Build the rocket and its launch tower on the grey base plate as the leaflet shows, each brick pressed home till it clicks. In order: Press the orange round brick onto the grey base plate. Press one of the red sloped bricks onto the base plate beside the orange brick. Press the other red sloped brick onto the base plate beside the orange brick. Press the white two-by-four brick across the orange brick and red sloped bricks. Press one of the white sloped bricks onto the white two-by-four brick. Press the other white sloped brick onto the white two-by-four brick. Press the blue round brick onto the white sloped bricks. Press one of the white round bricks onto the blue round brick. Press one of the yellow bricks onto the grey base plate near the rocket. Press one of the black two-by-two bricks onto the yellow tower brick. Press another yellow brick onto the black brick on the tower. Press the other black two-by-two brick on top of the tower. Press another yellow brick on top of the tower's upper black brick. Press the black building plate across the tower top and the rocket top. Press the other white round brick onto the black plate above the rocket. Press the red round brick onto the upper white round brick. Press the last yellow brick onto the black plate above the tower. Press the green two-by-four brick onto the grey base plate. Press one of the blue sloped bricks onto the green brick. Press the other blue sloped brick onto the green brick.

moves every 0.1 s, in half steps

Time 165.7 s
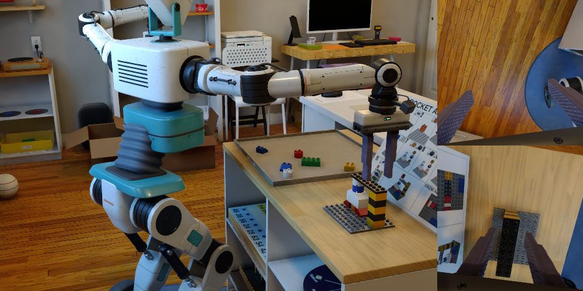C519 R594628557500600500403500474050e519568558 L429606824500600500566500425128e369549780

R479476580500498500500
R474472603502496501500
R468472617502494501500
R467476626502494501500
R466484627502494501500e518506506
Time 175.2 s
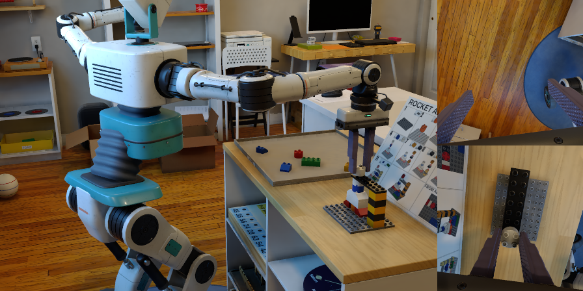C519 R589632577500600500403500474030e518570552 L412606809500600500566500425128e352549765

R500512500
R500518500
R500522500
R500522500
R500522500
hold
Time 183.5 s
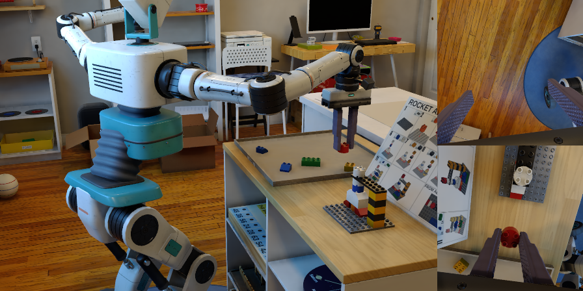C519 R584624599499600501404500473030e524573557 L412606809500600500566500425128e352549765

R522488389
R519500406e484498485
R512514439
R507522468
R503516487
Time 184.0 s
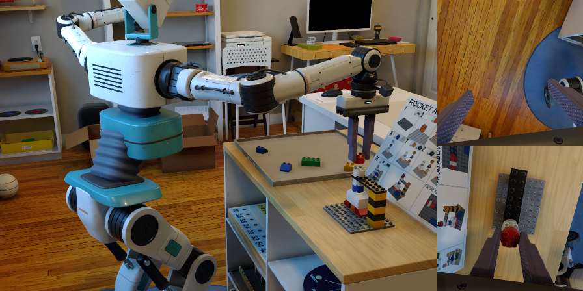C519 R589625577500600500403500474030e519571553 L412606809500600500566500425128e352549765

R502506497500502500500
hold
hold
R499504502
R499510502
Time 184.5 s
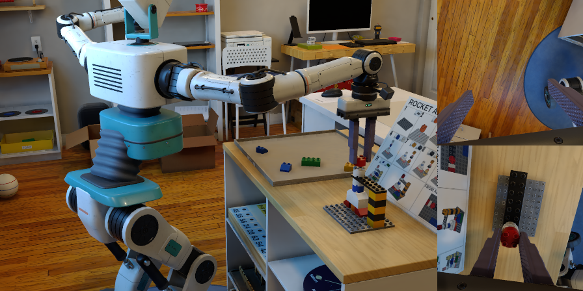C519 R589626577500600500403500475030e519571553 L412606809500600500566500425128e352549765

R500510500
R500508500
R500506500
R500506500
R500512500
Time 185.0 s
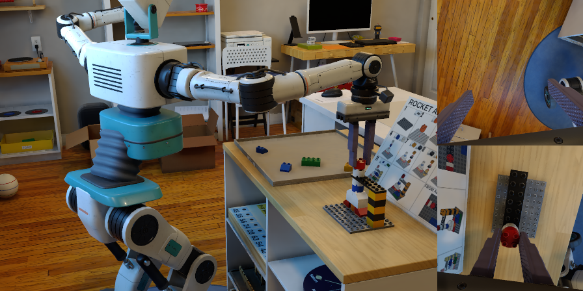C519 R589628577500600500403500475030e519571552 L412606809500600500566500425128e352549765

R500518500
R500522500
R500522500
hold
hold
R500512500
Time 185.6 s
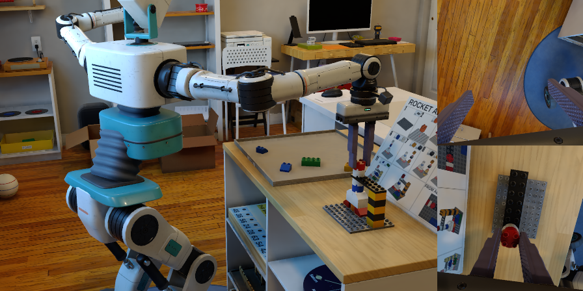C519 R589628577501600500403501475030e518571552 L411606810500600500566500425128e352549765

R500504500499498502520
R500502500
hold
hold
hold
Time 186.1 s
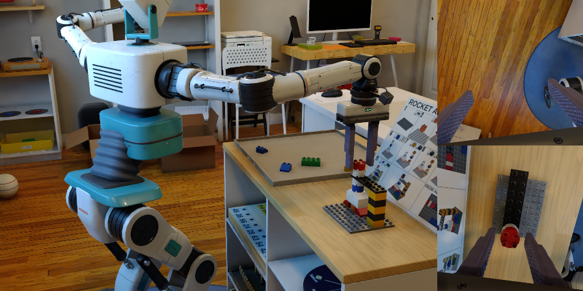C519 R589629577500600500403500474050e519571552 L412606809500600500566500425128e352549765

hold
R500496500
R500482500
R502468501
R500456510500502500500
R500456523500506500500
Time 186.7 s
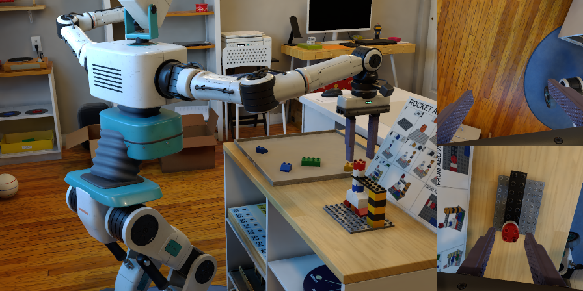C519 R589622578500600500403500475050e520571553 L412606809500600500566500425128e352549765

R501476551500514500500
R502502582500522500500
R504526606499532502500
R503538621500540500500
R507542626500544500500
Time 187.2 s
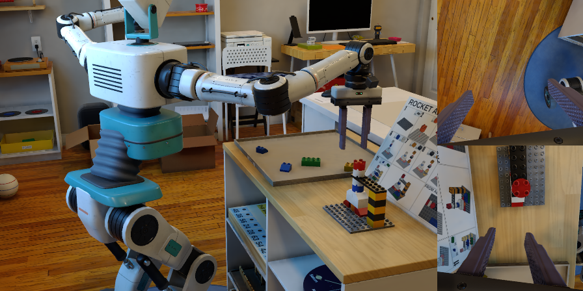C519 R589624601500600499400500499050e529575561 L412606809500600500566500425128e352549765

R510544626500546500500
R514544627501544498500
R520542626501540498500e551526582
R531540624503530500500e548522592
R541538617503518500500
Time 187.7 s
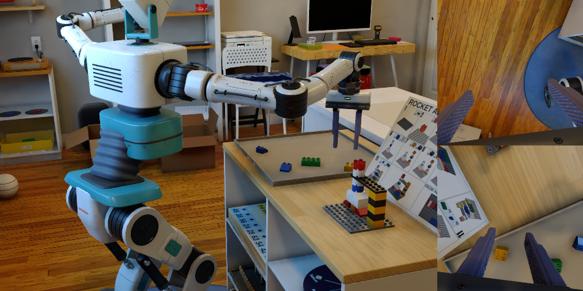C519 R593634632500600499406500534050e543583583 L412606809500600500566500425128e352549765

R545542595501508498500
R541546572
R528544542
R515538517
R506522502
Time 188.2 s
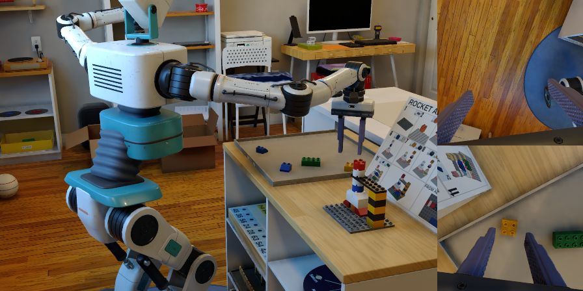C519 R602646653499600500408500539050e548587602 L412606809500600500566500425128e352549765

R501508498
R500500497500500500500
hold
hold
R500514500
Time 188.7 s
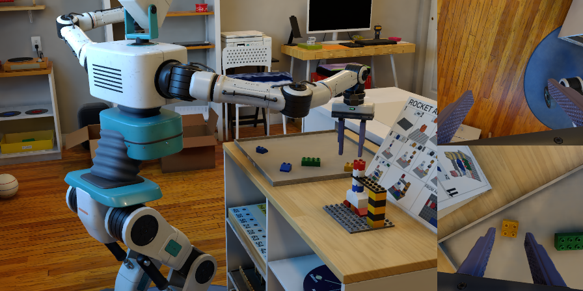C519 R603648653500600500408500539050e548588601 L412606809500600500566500425128e352549765

R500532497500502500500
R500542497
R500542497
R500534500
R500524500
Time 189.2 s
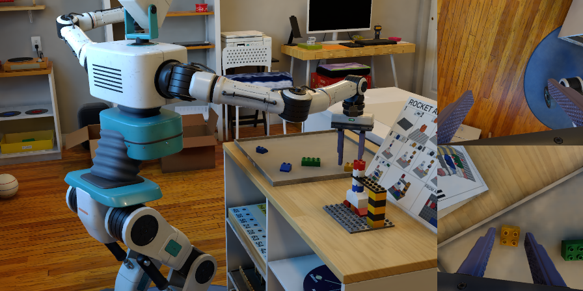C519 R603657652500600500408500540050e548591601 L412606809500600500566500425128e352549765

R502512501
R500504500
hold
R500500500500500500460
R500500500500500500460
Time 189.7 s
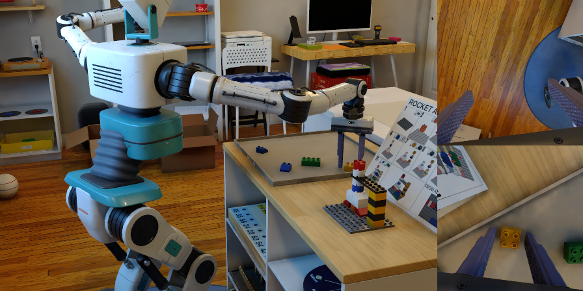C519 R603659652500600500408500540050e548592601 L412606809500600500566500425128e352549765

R500500500500500500460
hold
R500500500500500500469
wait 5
R500484500
R500466500
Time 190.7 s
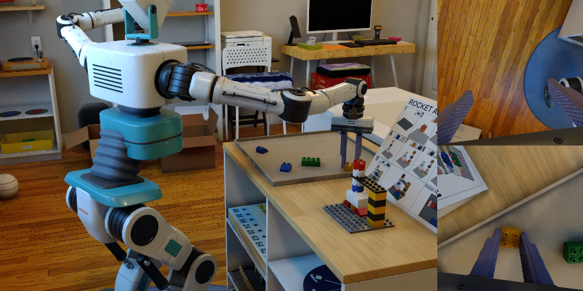C519 R603658652500600500408500540031e548591601 L412606809500600500566500425128e352549765

R501442496
R501424488500498500500
R503416467500494500500
R503420440500488500500
R506438409499480502500
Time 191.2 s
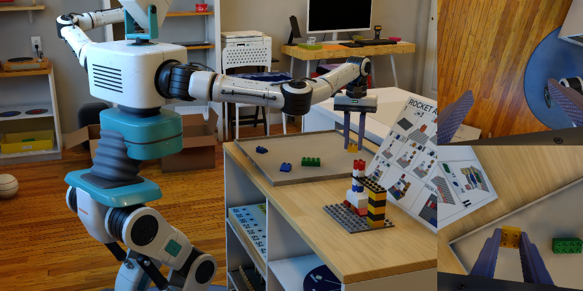C519 R603638645501600500406500535031e548584596 L412606809500600500566500425128e352549765

R509454389499476502500
R511466380500474500500
R512476376500472500500
R514482373499472502500
R516486374499470502500
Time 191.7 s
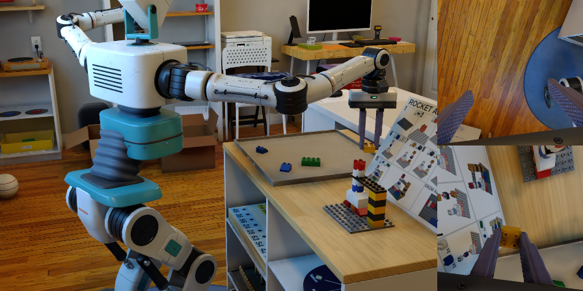C519 R607629612500600500401500511031e542579579 L412606809500600500566500425128e352549765

R516490374500470500500
R513492374498470499500
R500492374498472499500
R482490375498474499500
R460488381500478500500
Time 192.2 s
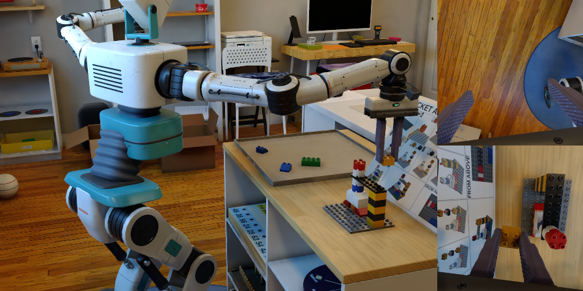C519 R607627578500600500401500484031e535576568 L412606809500600500566500425128e352549765

R447488391499480502500
R446498409
R453512426
R470524454500500500500
R486528479
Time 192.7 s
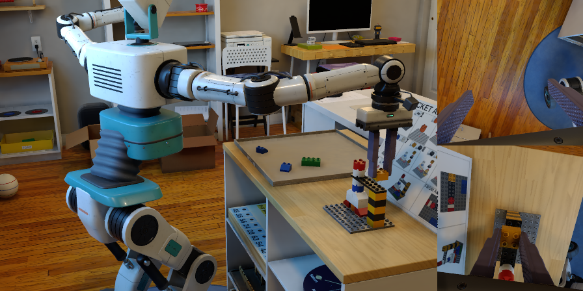C519 R595628555500600500403500475031e521572554 L412606809500600500566500425128e352549765

R496518495
R500506500
hold
hold
R501504498
R500510497500498500500
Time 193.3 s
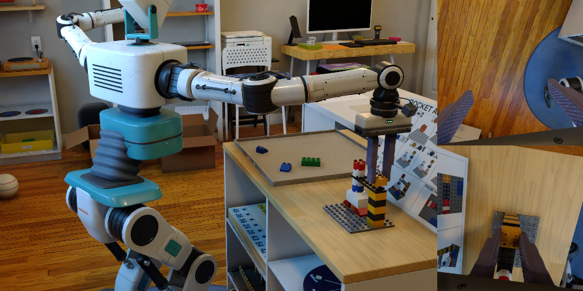C519 R595631554500600500403500475031e520572554 L412606809500600500566500425128e352549765

R500510500
R500506500
R500506500
R500508500
R500512500
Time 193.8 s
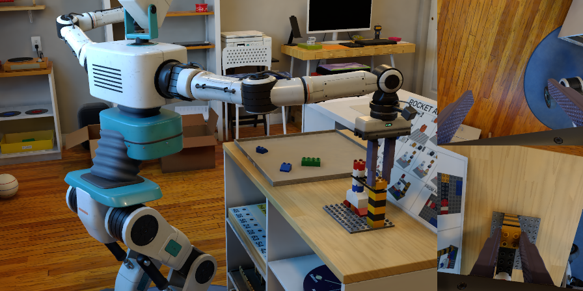C519 R595632554500600500403500474031e520572553 L412606809500600500566500425128e352549765

R500520500
R500524500
R500528500
hold
hold
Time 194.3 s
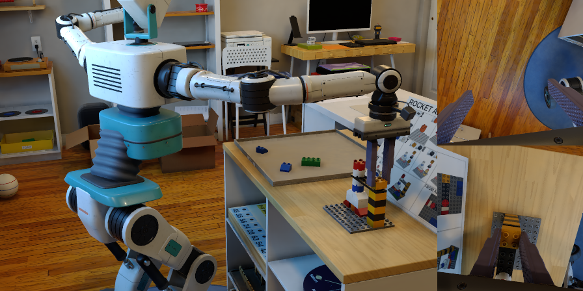C519 R595632554501600500403501475031e520572553 L411606810500600500566500425128e352549765

R498512499
R500500500
R501492498
hold
R500502500
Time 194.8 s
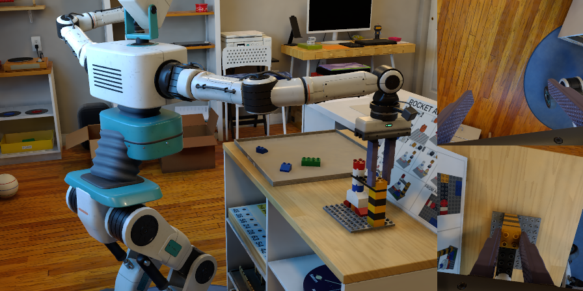C519 R595632554500600500403500474031e520572554 L412606809500600500566500425128e352549765

R500506500
R499510502
R500514500
R500518500
R500522500
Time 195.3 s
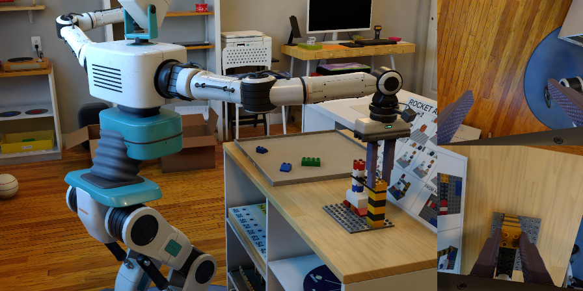C519 R595633554501600500403501475031e520572553 L411606810500600500566500425128e352549765

hold
hold
R500512500
R500504500499500502519
R500502500
hold
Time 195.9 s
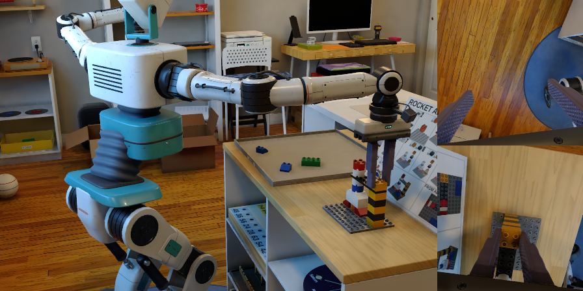C519 R595633554500600501403500475031e520572553 L412606809500600500566500425128e352549765

hold
hold
hold
R500496500
R500484500
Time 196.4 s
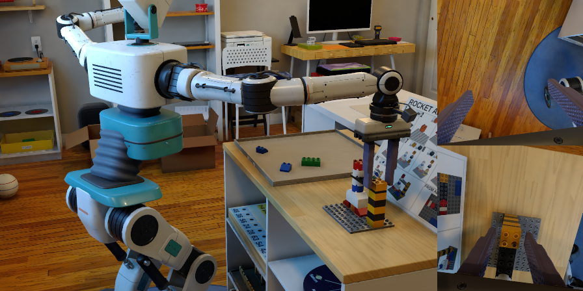C519 R595633554500600500403500475050e520572553 L412606809500600500566500425128e352549765

R500466500
R498444506500496500500
R496432515500492500500
R493438535500488500500
R489454560499486502500
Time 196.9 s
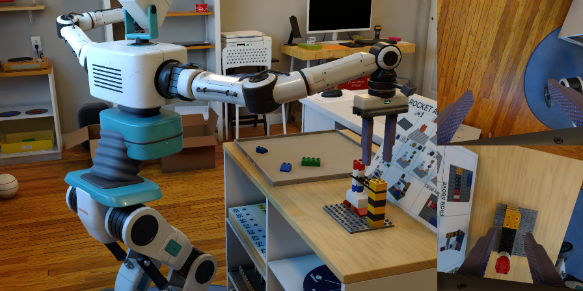C519 R594618560500600500405500468050e521572554 L412606809500600500566500425128e352549765

R484476586499480502500
R480494608500474500500
R477508619502470501500
R477520626502466501500
R477530629502464501500
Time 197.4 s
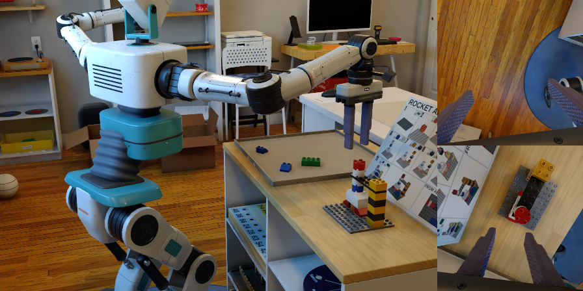C519 R588618590500600499417500444050e524572556 L412606809500600500566500425128e352549765

R476536627502462501500
R477538626502462501500
R475538625502462501500e539516538
R477538626502462501500e542514547 Le500498500
R478536624502462501500
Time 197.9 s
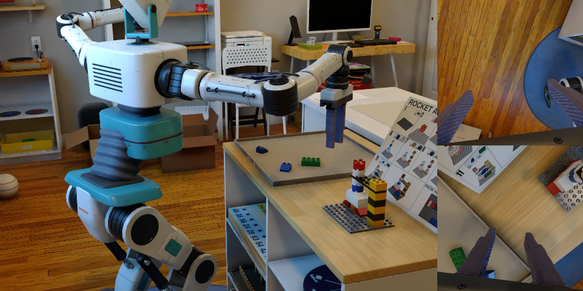C519 R581629625500600499443499418050e534577567 L412606809500600500566500425128e352548765

R478536624503462500500
R475538625503464500500
R476538623502468501500
R479540620500470500500
R482544602501476498500
